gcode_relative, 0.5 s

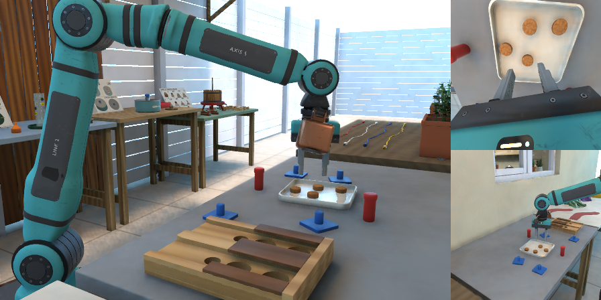R 551 460 73, -1 0 -100, 81 58 0, 44. Camera 1029 -352 304, -68 71 -19, 72 69 0

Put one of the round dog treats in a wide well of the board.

G91 G1 X0.2 Y-0.9 Z-3.0 A-0.3 B-0.3 C-0.4 S44.5
